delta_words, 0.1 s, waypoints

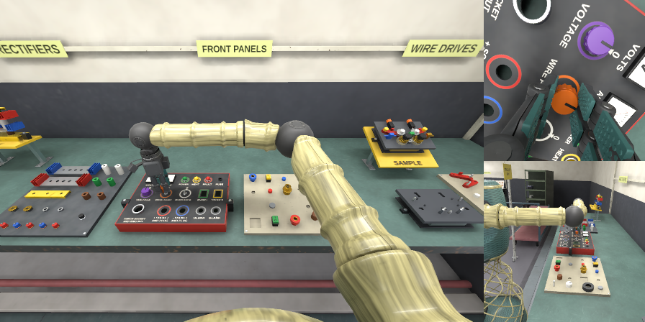R -319 543 536, 0 100 0, -24 0 97, 27. Base. Head -12 38. Camera 1439, 0 61 79, 100 0 0

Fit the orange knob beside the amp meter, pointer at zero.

R right 1 tipaway 0 close 27 B500500500 E504500
